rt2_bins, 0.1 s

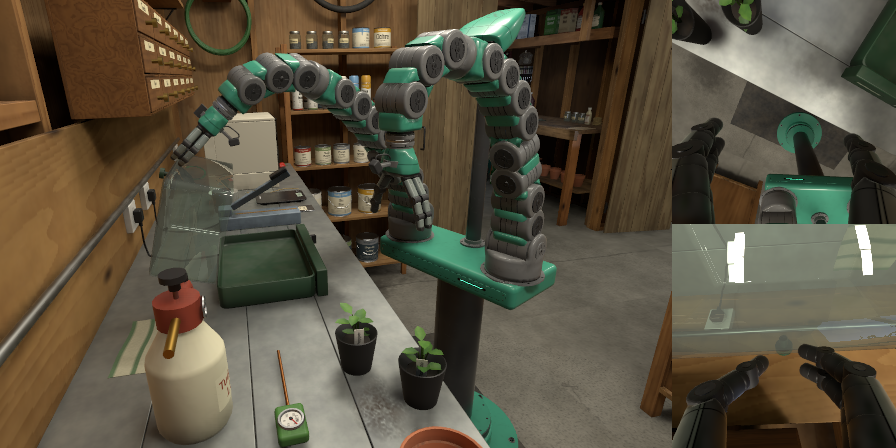R 864 -244 350, 67 -30 -68, 41 91 0, 32, tips 0 -25 146, 12 23 147, -12 25 146. L 559 214 241, 0 0 -100, 0 -100 0, 126, tips 0 75 145, 12 -74 147, -12 -74 147. Camera 1194 829 532, -57 -75 -33, -79 61 -2

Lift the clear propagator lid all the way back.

0 129 128 127 128 127 129 188 128 128 128 128 129 128 128 128 128 128 128 128 128 128 128 0 128 128 128 128 128 128 128 128 128
